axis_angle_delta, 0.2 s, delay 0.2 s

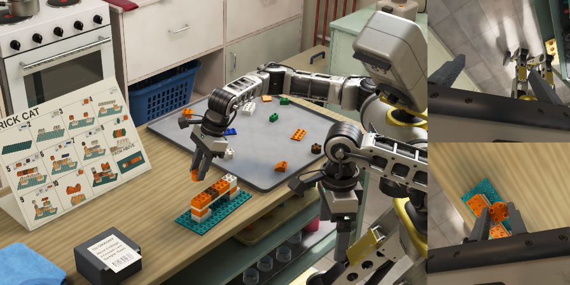R 551 -98 120, 33 13 -94, 38 -92 0, 30. L 319 377 283, 0 0 -100, 0 -100 0, 110. Base. Camera 631 1316 1081, -7 -85 -52, -100 9 0

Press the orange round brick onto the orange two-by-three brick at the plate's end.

right position: 0.0 5.0 -1.4; rotation: 0.04 0.00 1.00 7.9; gripper: 0.0
left position: 0.0 0.0 0.0
base: 0.0 0.0 0.0
